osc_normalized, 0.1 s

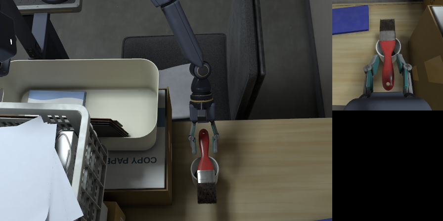R 551 -496 866, 2 -79 -61, -100 -3 1, 46. Camera 550 -999 2239, -7 41 -91, 100 0 -8

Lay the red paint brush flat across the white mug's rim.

[0.000, 0.000, 0.019, 0.000, 0.000, 0.000, -0.12]
